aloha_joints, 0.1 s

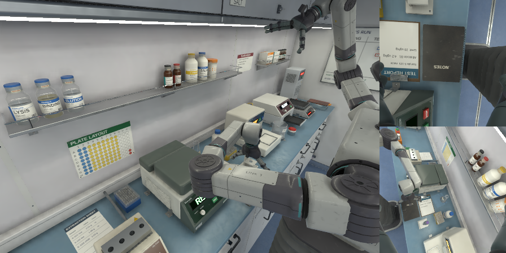R joints 122 59 -55 104 120 -92 73, 432 -224 760, 47 60 -64, 88 -28 38, 126, tips 0 -101 126, 12 102 129, -12 102 129. L joints 79 21 -89 99 -98 75 -103, 387 -77 178, 0 -24 -97, -100 0 0, 126, tips 0 96 130, 12 -95 133, -12 -95 133. Torso joints 391. Camera 80 691 811, 62 -63 -47, -71 -70 1
[1.387, 0.367, -1.558, 1.723, -1.719, 1.306, -1.789, 1.00, 0.000, 0.096, 0.130, 0.012, -0.095, 0.133, -0.012, -0.095, 0.133, 2.122, 1.033, -0.952, 1.814, 2.098, -1.606, 1.274, 1.00, 0.000, -0.101, 0.126, 0.012, 0.102, 0.129, -0.012, 0.102, 0.129, 0.391]

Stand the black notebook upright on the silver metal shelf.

[1.370, 0.239, -1.645, 1.598, -1.782, 1.352, -1.762, 1.00, 0.000, 0.096, 0.130, 0.012, -0.096, 0.133, -0.012, -0.096, 0.133, 2.122, 1.033, -0.952, 1.815, 2.098, -1.606, 1.275, 1.00, 0.000, -0.102, 0.125, 0.012, 0.102, 0.128, -0.012, 0.102, 0.128, 0.391]
